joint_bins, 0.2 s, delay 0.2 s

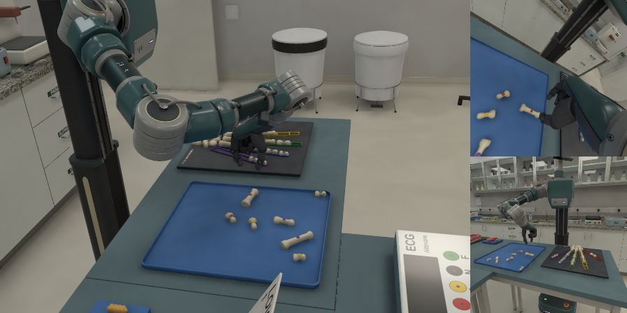R joints 57 40 -72 96 100 -103 -109, 399 -115 112, -1 0 -100, -97 25 1, 20, tips 15 23 124, 15 71 126, 6 44 74, -10 41 66, -22 39 59. Torso joints 825. Base. Camera 651 -1130 687, -24 85 -47, 97 24 -6

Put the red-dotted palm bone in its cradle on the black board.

120 125 125 118 120 136 120 47 128 128 128 128 128 128 128 128 128 128 128 128 128 128 128 128 128 128 128
